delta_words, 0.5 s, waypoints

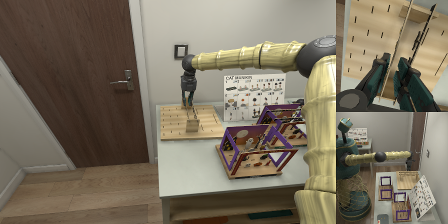R 115 503 748, 1 100 -1, 100 0 5, 19. Base. Camera 672, 0 62 79, 100 0 0

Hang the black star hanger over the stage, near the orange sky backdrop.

R right 1 down 46 away 1 tipaway 0 B500500500
